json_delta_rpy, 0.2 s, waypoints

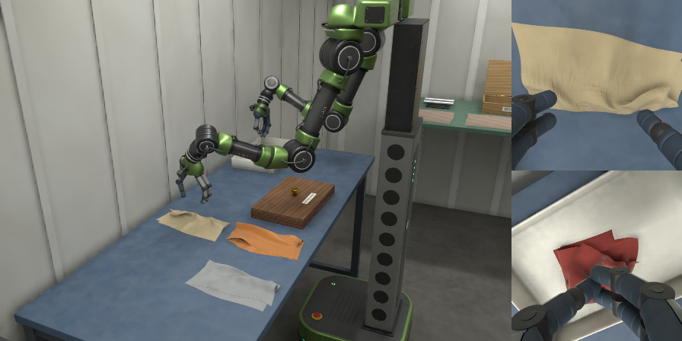R 549 -155 993, -1 -1 -100, -36 -93 1, 0, tips 0 -5 144, 12 3 146, -12 3 146. L 508 537 969, -1 0 -100, 100 -7 -1, 75, tips 0 47 146, 12 -45 147, -12 -45 147. Base. Camera -343 1837 1690, 39 -84 -38, -91 -42 -1

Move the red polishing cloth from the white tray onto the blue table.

{"right": {"position": {"x": 0.0, "y": -0.3, "z": -0.1}, "rotation": {"roll": 0.0, "pitch": 0.0, "yaw": 0.4}, "thumb": {"thumb_x": 0.0, "thumb_y": 2.3, "thumb_z": -0.7}, "index": {"index_x": 0.0, "index_y": -1.1, "index_z": -0.9}, "middle": {"middle_x": 0.0, "middle_y": -0.9, "middle_z": -0.9}}, "left": {"position": {"x": 0.0, "y": 5.8, "z": 23.9}, "rotation": {"roll": -0.1, "pitch": 0.1, "yaw": -0.5}, "grip": 0.61, "thumb": {"thumb_x": 0.0, "thumb_y": 0.7, "thumb_z": -0.3}, "index": {"index_x": 0.0, "index_y": -0.3, "index_z": -0.6}, "middle": {"middle_x": 0.0, "middle_y": -0.4, "middle_z": 0.0}}, "base": {"forward": 0.1, "left": -0.8, "turn_left": 0.0}}
